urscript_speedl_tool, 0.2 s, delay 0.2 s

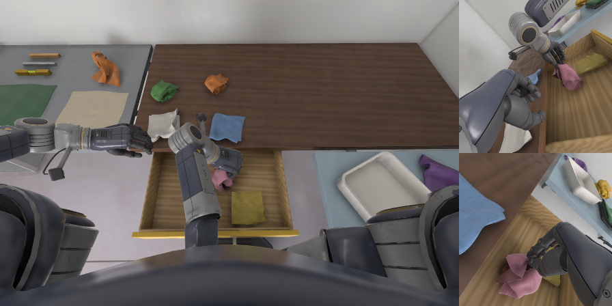R 1 616 258, -2 100 0, 100 2 1, 0, tips 14 40 124, 22 50 125, 5 50 125, -12 47 122, -28 49 110. L -267 520 264, 38 92 9, -90 39 -21, 24, tips 15 -27 124, 21 -66 125, 4 -67 125, -12 -67 121, -27 -68 109. Base. Head 0 63. Camera 1414, 0 89 45, 100 0 0

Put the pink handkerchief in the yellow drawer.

speedl(in_tool([-0.001, 0.049, 0.049, 0.11, 0.00, 0.00]), a=5) # right
rq_move(255) # right
set_thumb([0.000, 0.000, 0.000]) # right
set_index([0.000, 0.000, 0.000]) # right
set_middle([0.000, 0.000, 0.000]) # right
set_ring([0.000, 0.000, 0.000]) # right
set_little([0.000, 0.000, 0.000]) # right
speedl(in_tool([0.000, 0.000, 0.000, 0.00, 0.00, 0.00]), a=5) # left
rq_move(192) # left
set_thumb([0.000, 0.000, 0.000]) # left
set_index([0.000, 0.000, 0.000]) # left
set_middle([0.000, 0.000, 0.000]) # left
set_ring([0.000, 0.000, 0.000]) # left
set_little([0.000, 0.000, 0.000]) # left
set_base([0.000, 0.000, 0.00])
set_head([0.00, 0.00])
